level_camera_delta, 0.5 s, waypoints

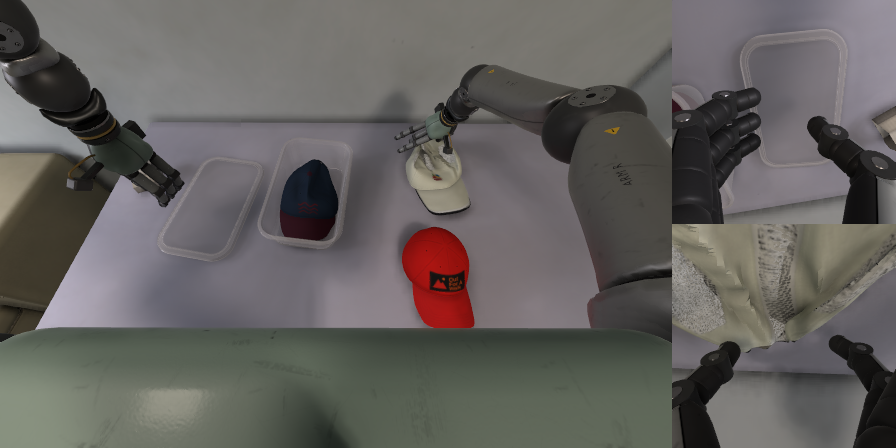R 309 609 678, -8 92 39, -98 0 -21, 78, tips 0 -48 145, 23 102 129, 0 47 147, -23 102 129. L -380 429 332, -1 100 0, -94 -1 34, 41, tips 0 30 145, 23 -28 147, 0 -28 147, -23 -28 147. Base. Head 0 60. Camera 1413, 0 87 50, 100 0 0

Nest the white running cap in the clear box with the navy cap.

R496535502501499500502t500499500i500500500m500501500r500501500 L500500500500500500499t500500501i500501500m500501500r500501500 B500500500
